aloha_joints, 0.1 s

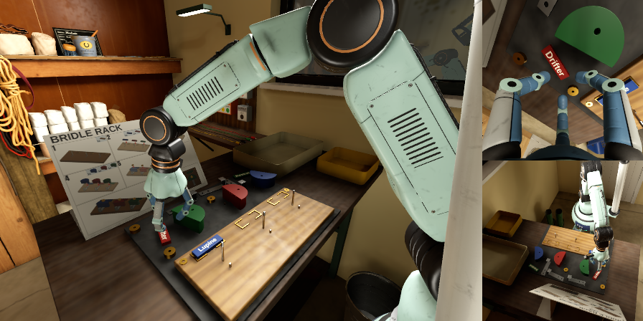R joints -36 19 94 -9 49 -162, 435 307 83, 12 8 -99, -91 -38 -15, 46, tips 0 -31 147, 27 16 146, -27 15 146. Torso joints 132. Base. Camera -48 410 446, 75 -52 -41, -56 -83 0
[-0.624, 0.332, 1.643, -0.163, 0.854, -2.834, 0.32, 0.000, -0.031, 0.147, 0.027, 0.016, 0.146, -0.027, 0.015, 0.146, 0.132, 0.000, 0.000, 0.000]

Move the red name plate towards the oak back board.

[-0.620, 0.474, 1.388, -0.140, 1.086, -2.895, 0.32, 0.000, -0.031, 0.147, 0.027, 0.016, 0.146, -0.027, 0.015, 0.146, 0.132, 0.000, 0.000, 0.000]
